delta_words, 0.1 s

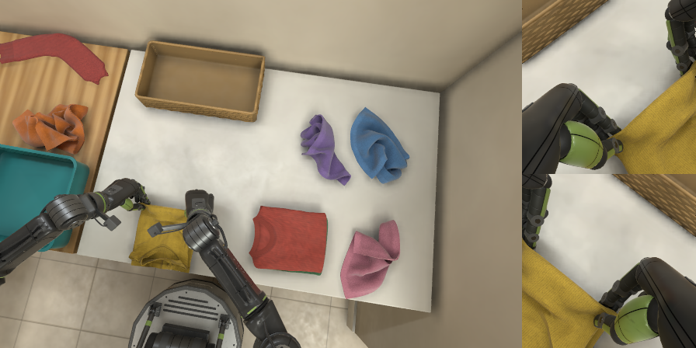R -205 857 53, -23 95 -20, -10 18 98, 3, tips 17 34 125, 21 52 126, 6 52 126, -12 47 122, -28 49 109. L -351 854 76, 17 95 -26, -40 -18 -90, 1, tips 16 -36 125, 21 -52 126, 2 -51 126, -13 -47 122, -28 -49 109. Base. Camera 897, 0 98 19, 100 0 0

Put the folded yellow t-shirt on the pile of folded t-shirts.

R right 2 up 23 away 1 tipaway 0 close 3t501530488i498482492m499490495r500501500l500500500 L right 1 up 24 away 4 cw 1 close 1t507450468i497531483m503513492r500500500l500500500 B500500500
